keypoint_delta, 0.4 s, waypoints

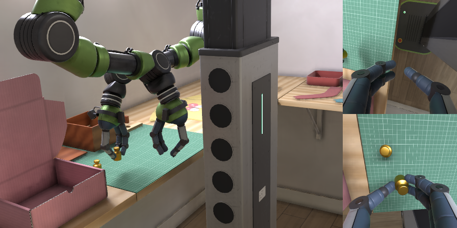R -194 485 1244, 4 100 8, 47 -9 88, 15, tips 0 -15 144, 12 17 147, -12 16 147. L -35 453 1162, -15 99 9, 86 17 -49, 16, tips 0 17 146, 12 -16 147, -12 -16 147. Base. Camera 551, -2 29 96, 100 6 0

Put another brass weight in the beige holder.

R533484644507499513492501488t500523488i500481491m500482492 L500500500504501498496499503t500500500i500500500m500500500 B500500500
